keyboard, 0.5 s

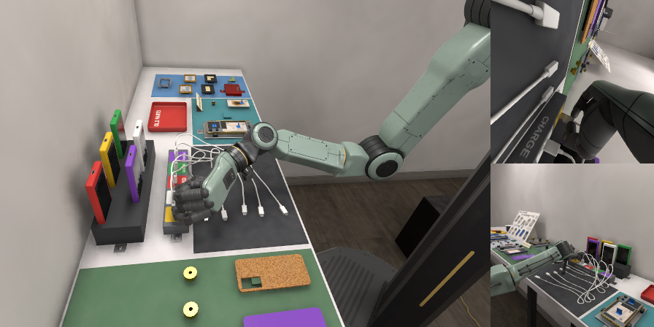R -124 473 440, -94 33 -12, 12 0 -99, 3, tips 24 40 129, 24 69 131, 8 54 75, -14 52 67. Base. Camera 532, 5 61 79, 100 -9 0

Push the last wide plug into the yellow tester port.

> f3 x3
